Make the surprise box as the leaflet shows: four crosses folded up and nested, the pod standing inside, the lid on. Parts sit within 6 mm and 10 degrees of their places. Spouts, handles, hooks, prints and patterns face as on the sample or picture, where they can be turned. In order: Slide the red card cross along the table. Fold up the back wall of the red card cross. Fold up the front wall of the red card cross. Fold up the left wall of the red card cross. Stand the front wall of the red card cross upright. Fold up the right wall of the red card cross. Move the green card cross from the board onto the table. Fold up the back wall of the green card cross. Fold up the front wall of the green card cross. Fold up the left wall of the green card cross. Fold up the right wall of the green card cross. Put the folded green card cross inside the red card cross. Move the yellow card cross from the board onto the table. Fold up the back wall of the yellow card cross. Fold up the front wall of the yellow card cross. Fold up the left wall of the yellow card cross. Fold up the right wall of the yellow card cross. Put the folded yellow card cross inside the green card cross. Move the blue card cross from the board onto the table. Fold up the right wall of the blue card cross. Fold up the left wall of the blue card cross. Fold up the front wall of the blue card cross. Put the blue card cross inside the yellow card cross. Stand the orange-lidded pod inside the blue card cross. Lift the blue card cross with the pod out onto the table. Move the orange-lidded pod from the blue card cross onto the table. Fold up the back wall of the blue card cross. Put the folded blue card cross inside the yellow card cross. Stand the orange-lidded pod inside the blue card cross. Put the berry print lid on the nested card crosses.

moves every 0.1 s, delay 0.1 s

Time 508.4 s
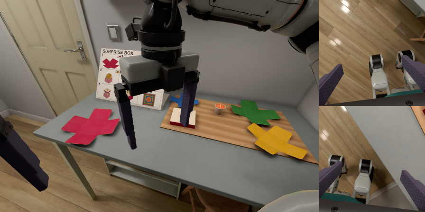C534 R502557305500600500587500549128e575502317 L436560269500600500587500550128e385505215

hold
R500498500 L500498500
R500493500e500493500 L500493500e500493500
R500486500e500485500 L500486500e500485500
R500479500e500480500 L500480500e500480500
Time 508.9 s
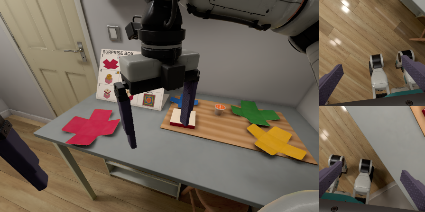C534 R502556305500600500587500549128e575502317 L436559269500600500587500550128e385505215

R500475500e499478499 L500475500e501478500
R500476500e499479499 L500475500e501478500
R500479500e500480500 L500479500e500480500
R500481500e500480500 L500481500e500481500
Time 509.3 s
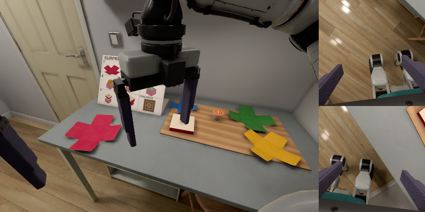C534 R502555305500600500587500549128e575503317 L436558269500600500587500550128e386506215

R500481500e500481500 L500481500e500481500
R500481500e500481500 L500481500e500481500
R500482500e500481501 L500482500e500481500
R500481500e500480500 L500481500e500480500
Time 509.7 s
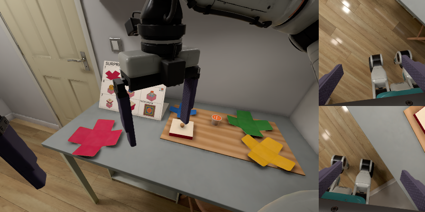C534 R502555305500600500587500549128e575502317 L436558269500600500587500550128e386505215

R500480500e500480500 L500480500e500480500
R500481500e500481500 L500481500e500481500
R500485500e500482501 L500485500e499483500
R500491500e501487501 L500491500e499487500
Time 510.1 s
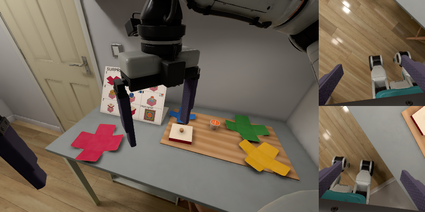C534 R502555305500600500587500549128e575503317 L436558269500600500587500550128e386506215

hold
hold
R500500500
hold
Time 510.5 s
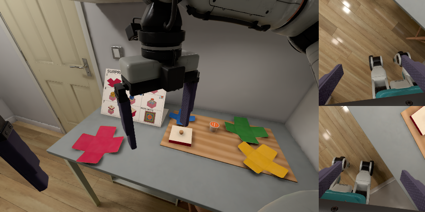C534 R502557305500600500587500549128e575502317 L436559269500600500587500550128e385505215

hold
L500500500 B503500497
B515500486
B530499470
L499501504 B543498458
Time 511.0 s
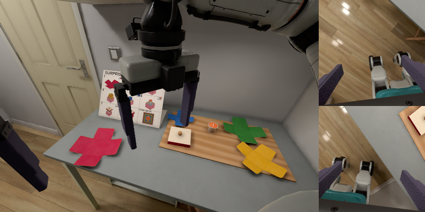C534 R502556305500600500587500549128e575502318 L436559270499600501587500550128e385505216

L500501504 B550498452
R501500501 B550498452
B542498458
B529499471
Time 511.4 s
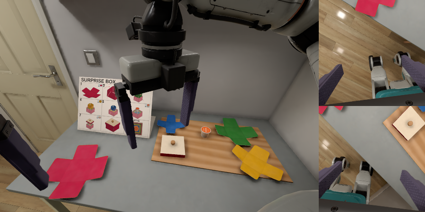C534 R502557305500600500587500549128e576502316 L436560270500600500587500550128e386505215

B512500488
R500499497 L500499496
hold
hold
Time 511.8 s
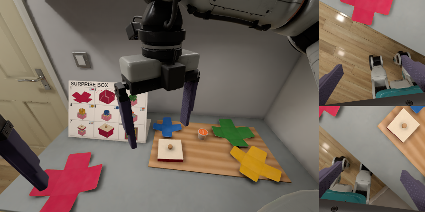C534 R502556305500600500587500549128e575502317 L436560269500600500587500550128e385505216

hold
hold
hold
R496506504500502500460 L497508502500501500487
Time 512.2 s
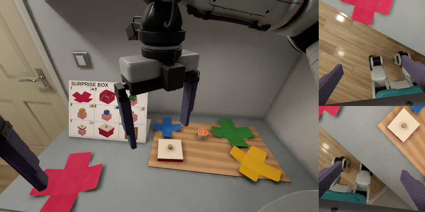C534 R502557305500600500587500549128e575502317 L436559269500600500587500550128e385505215

R491514510500505500460 L494518506500503500500
R484525518500510500460 L489531511500506500500
R479533523500513500500 L484542514500509500500
R476538527500515500460e480510509 L482549516500510500500
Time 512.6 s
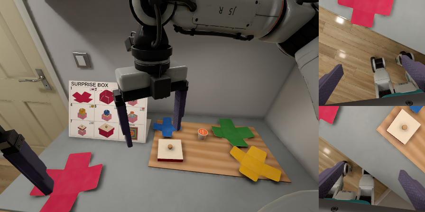C534 R496567312500600499593500537098e570506320 L431573274500600500591500542115e382512217

R474540529501516500460 L482552517500510500500
R474541529501516501460 L481552517501510500500e494525505
R473541529501516501460 L481552517501510500500e495523504
R473541529501516501467 L481552517501510500500e497523506
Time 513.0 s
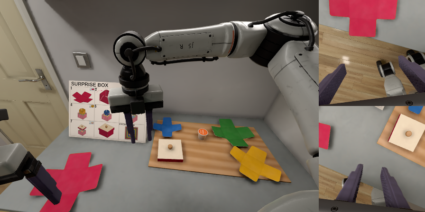C534 R484585325501600500599500513019e559512324 L423596281500600499596500527115e380524220

R474541529500517501500 L481551517501509500500e499522508
R474541529500517501500 L483546515501508500500
R474540529501516501500 L486539513501508500500
R476536526501514501500 L490528509501506501500
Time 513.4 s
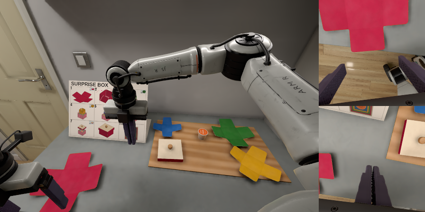C534 R473603337500600499599499487003e545521327 L416616288501600500599499514115e380533223

R479530522501512501500 L494517505501503501500
R486521516501509500500 L498507503
R491513510501505500500
R495505504501502501500 L500499500500500500500
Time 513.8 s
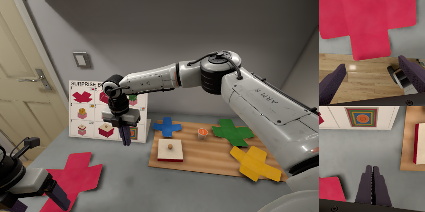C534 R466613345501600499597499474003e536528327 L414621289500600500599500511115e380536224

R499501501
hold
hold
L500506502
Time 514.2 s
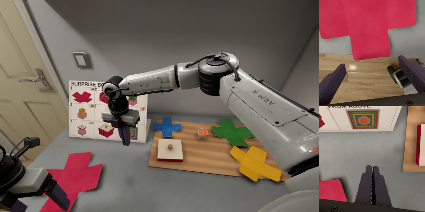C534 R466614345500600500596500473003e537529327 L414621289500600500599500510115e380536224

L500513504
L500521505
L500525506
L500524504
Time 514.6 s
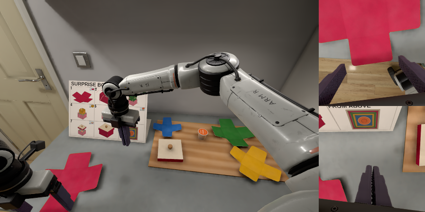C534 R466614345500600500596500474003e537529327 L414628291500600500599500511115e381539226

L500519501e502506504
L500512500
L500507500
L500504500
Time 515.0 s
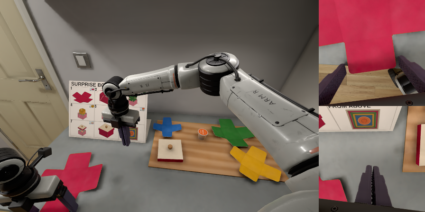C534 R466614345500600500596500474003e537529327 L414636292500600500599500511115e382543229

hold
hold
L500500500500500500497
hold
L500500500500500500496
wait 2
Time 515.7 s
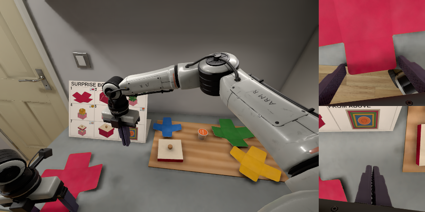C534 R466614345500600500596500474003e537529327 L414636292500600500599500511111e382543229

L500499500500500500497
hold
L500500500500500500497
hold
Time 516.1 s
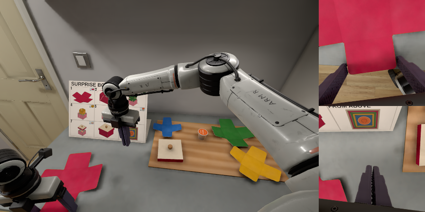C534 R466614345500600500596500474003e537529327 L414636292500600500599500511105e382543229

L500500500500500500497
L500500500
L500500500500500500497
hold
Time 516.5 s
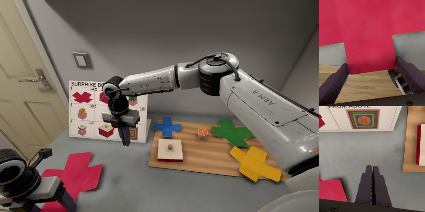C534 R466614345500600500596500474003e537529327 L414636292500600500599500510099e382543229

L500500500500500500497
hold
hold
L500500500500500500496
L500500500500500500509
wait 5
R499508502 L504499499500502500500
R498516504 L511498497500504500500
R498517505 L521498496500507500500
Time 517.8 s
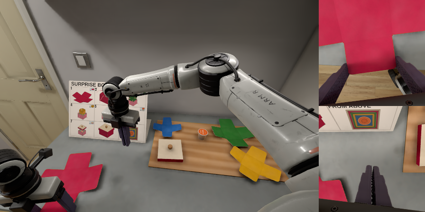C534 R466615345500600500596500473003e536529327 L415636292500600500600500509099e382543229

R499514504 L530499494500510500500
R500508503 L535500493500512500500
R500503501 L536500493500512500500
L536500494500512499500e510499516
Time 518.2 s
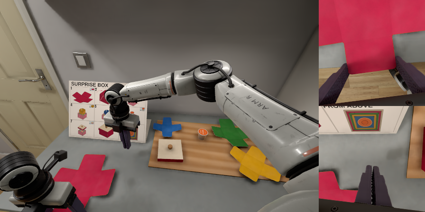C534 R465621347500600500596500474003e535533327 L427635289499600500600501495099e384543232

L534500495500511499500
L529500496500510500500
L523500497500508500500
L515501498500505499500
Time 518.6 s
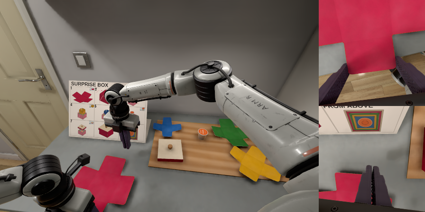C534 R465621347500600500596500474003e535533327 L443635287500600500597501477099e389543241

L509502498500503500515
L504502499500501500500
hold
hold
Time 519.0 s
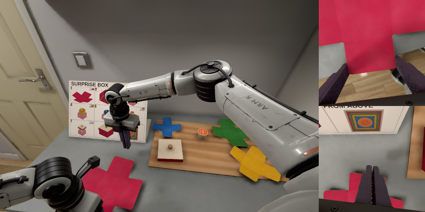C534 R465621347500600500596500474003e535533327 L447636286500600500596500473099e391543242

hold
hold
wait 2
R499505499492501502540 L500489500
R497510498484501504500 L501480503500500500460
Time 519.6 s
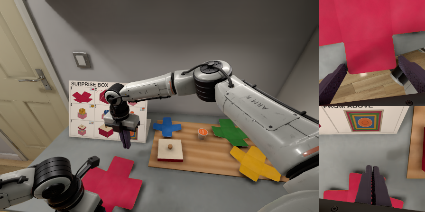C534 R465621347500600500596500474003e535533327 L446636286500600500596500473114e390543242

R496520497480500506500 L504482516504500499460
R494527495479500506500 L508488529508500498460
R495526494485500504500 L509498536510500497500e506500508
R497521495 L510508537510500497460
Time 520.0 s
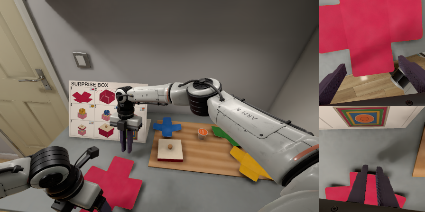C534 R463631345492595469596500473039e528550324 L449628295502600508596500473101e392541243

R498512494500500501500 L507514525507500498460
R498504492 L503515509504500499471
R498500493 L500513501
R499499496 L500510500
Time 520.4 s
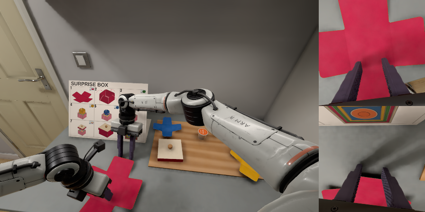C534 R462635342490594467596500473043e529551324 L451633303505599516596500473043e393544245

R499492496499500500500 L500506500
R498482492497500501500
R495479482494500501500
R493482474493500502500e505492503
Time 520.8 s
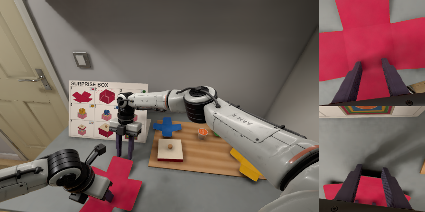C534 R461631340490593465596500473043e531549325 L451636303505598517596500473043e394546245

R491487470493500502500e505494502
R492492470494500502500e504498502
R492499471495500501500
R492506473
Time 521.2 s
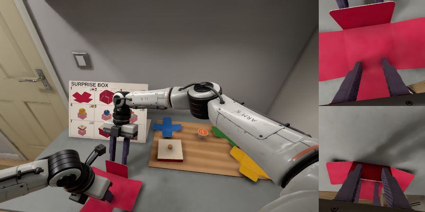C534 R458626326487589456596500473043e533547326 L451637303505598517596500473043e394546245

R493513476
R495518480
R496518487
R498515494
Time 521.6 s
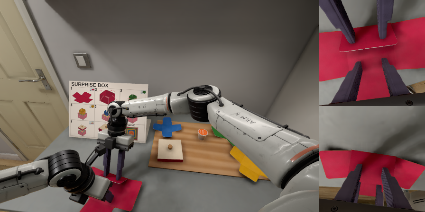C534 R455632316487588454596500473043e532551326 L451637303505598517596500473043e394546245

R499509498
R500504500
R500501500
hold
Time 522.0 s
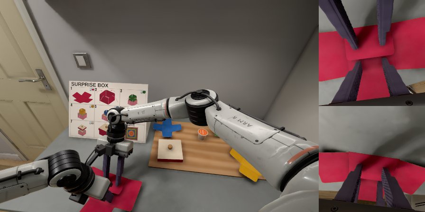C534 R454635315487588455596500473043e532552325 L451637303505598517596500473043e394546245

hold
hold
hold
R501488506
R503475513501500500500
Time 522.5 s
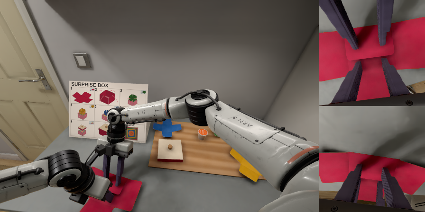C534 R455634315487588454596500473043e532551326 L451637303505598517596500473043e394546245

R506465522503500499500
R508461526505500498500 L500500500
R506470521508500498500 L500491500
R503485511511500497500 L499480497
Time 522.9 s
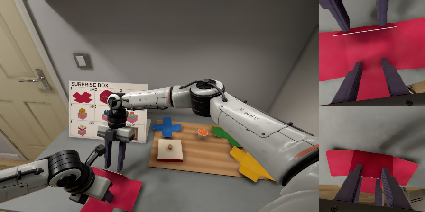C534 R457619325488591460596500473043e535541327 L451636303505598517596500473043e394545245

R499494497515500495500e496475498 L495477484503500499500
R495498485519500495500e490470495 L491482469506500498500
R494504478521500494500 L487490458508500498500
R494511478519500495500 L487498454508500498500
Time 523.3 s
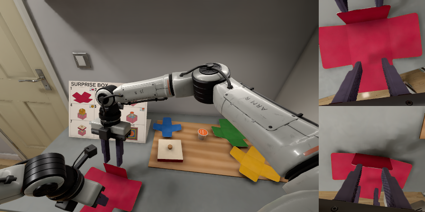C534 R457616323494598480596500473043e533532326 L449628296506597522596500473043e387541238

R496520487511500497500 L489508461507500498500
R500529498 L493517471505500498500
R501532504500500500500 L497519486503500499500e496511485
R501530505 L501517499
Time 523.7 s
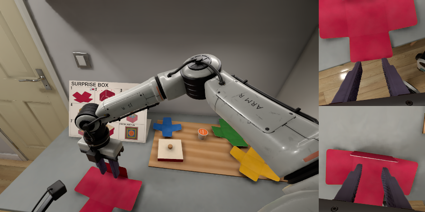C534 R455626318500600498596500473043e525532323 L444632278509594533596500473043e377546217

R501522503 L502510507
R501514502 L503503510
R501510503 L502500508
R501508503 L501498504
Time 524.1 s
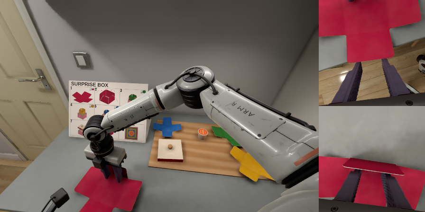C534 R456635319499600498596500473043e524536323 L445635281509594534596500473043e378547220

R500504501 L501490505503500499500
R500501500 L503481510508500498500
L505480520512500497500
L507483528514500496500
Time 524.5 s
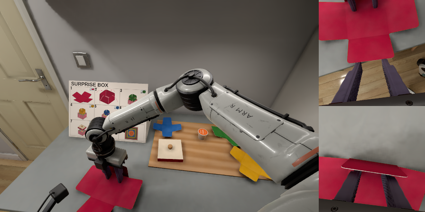C534 R456637320499600498596500473043e524537323 L446630285511591541596500473043e378547218

L508489530513500496500
L508494530511500497500
L508501529507500498500e506505515
L508507527e509505521
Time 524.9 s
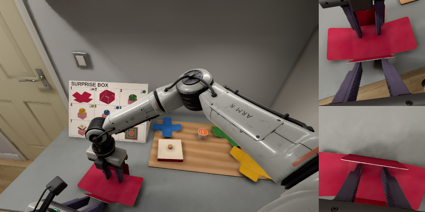C534 R456637320499600498596500473043e524537323 L450626298516581556596500473043e379550221

L506512523
L504516517
L503516510
L502514505
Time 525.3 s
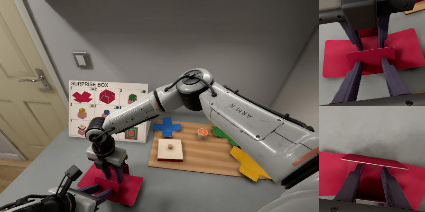C534 R456637320499600498596500473043e524537323 L452631307516581557596500473043e383554228

L500508501
hold
hold
L499504499499500501500
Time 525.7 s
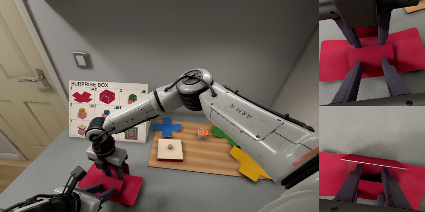C534 R456637320499600498596500473043e524537323 L453633308516580557596500473043e383555228

hold
hold
hold
L498493495
L496482489
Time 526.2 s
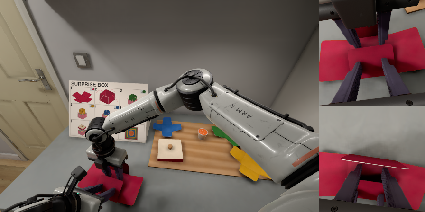C534 R456637320499600498596500473043e524537323 L453633308516581557596500473043e383555228

L494467481497500501500e490474488
R500499501 L493461473494499501500e489465486
R500490500 L494471475492495497500
R500479499 L494486481490489491500
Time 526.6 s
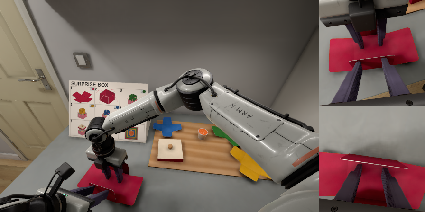C534 R456636319499600498596500473043e525536323 L450619299515584553597499475043e379543222

R499466499 L489494490486481486500
R499458498500498501500 L483499500482475483500
R502463495500486503500e513477502 L478504512480472482500
R505474493501471505500 L476508522480472482500
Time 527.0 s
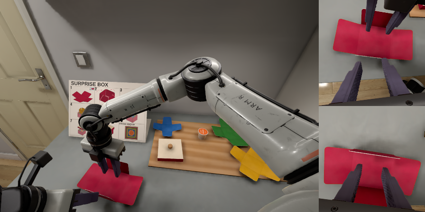C534 R455622319498600499597501474043e527529324 L445617296519590540598478503043e378541219

R506487492503462506500 L475510526479471485500
R506496491504457505500 L475510526478471488500
R507500491505456504500 L475510526477470491500
R507501491507456503500e512499503 L475510526477470493500e522503538
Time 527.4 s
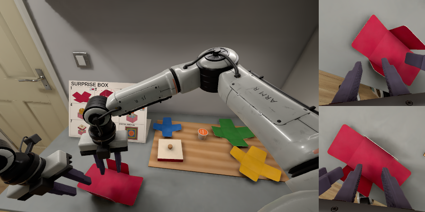C534 R458615315490599500593510536043e537526326 L433621308528595517574468559043e383545231

R506501492507460502500e507496501 L477509524479473495500
R505501493507464501500 L477508522481476498500
R505506493507466501500 L481513519483478499500
R505515493506467501500 L487521516485481500500
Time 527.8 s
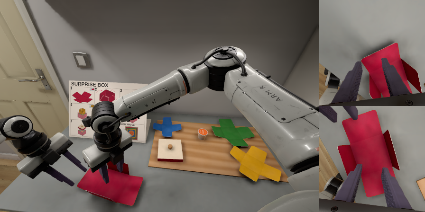C534 R461616311485599504555505583043e540526327 L423626318532595497542488590043e396548248

R504526495505473501500 L492524510490487500500
R502536498503486500500 L497520504496494501500
R501537499501497500500 L501513500
R500527499 L507506498
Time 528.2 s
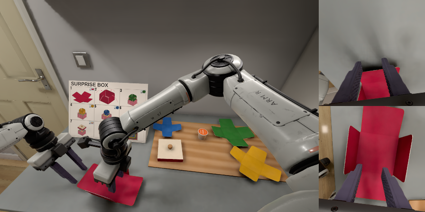C534 R462629309484599505527500596043e539533328 L422634321534594490527500596043e405554254

R500517500 L508502498
R500511500 L504500499
R500507500 L503495499500500499500
L506485499500500498500
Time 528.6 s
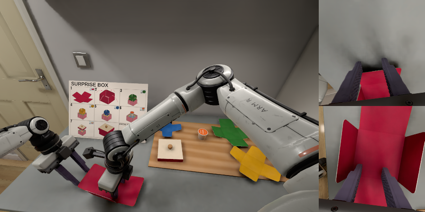C534 R462636309483598505527500596043e537537328 L424635320533594491527500596043e403553253

L514480497499500496500
L523481494498500493500
L528485492498500492500e495495498
L530489491498500493500
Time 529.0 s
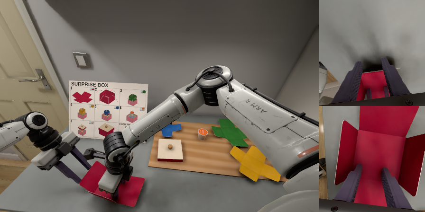C534 R462636309483598505527500596043e537537328 L432627318540591489527500596043e401551252

L530496492498500495500
L528504492
L525510493
L521516494
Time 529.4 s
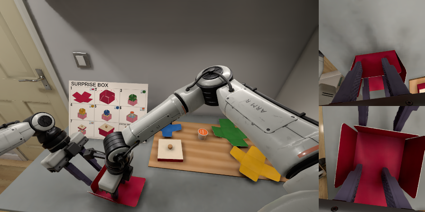C534 R462636309483598505527500596043e538537328 L445627315545588487527500596043e400552251

L516518496
L509517497
L504512499
hold
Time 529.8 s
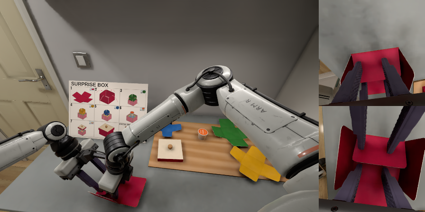C534 R462636309483598505527500596043e538537328 L450633313545588487527500596043e401555251

hold
L500501500
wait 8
L495489502
L488476504
